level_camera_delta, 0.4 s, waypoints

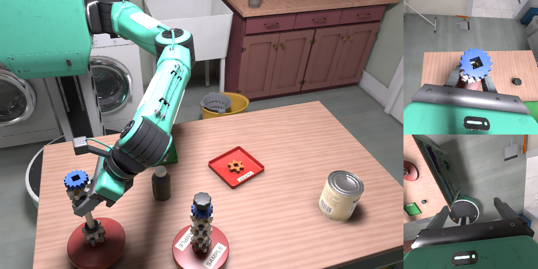R -685 327 510, 0 100 0, -99 0 -17, 110. L -234 563 447, -67 74 -5, -7 0 100, 48. Base. Camera 737, 1 65 76, 100 -2 0

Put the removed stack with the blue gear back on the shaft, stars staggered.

R500500500 L500546501500499500490 B500500500
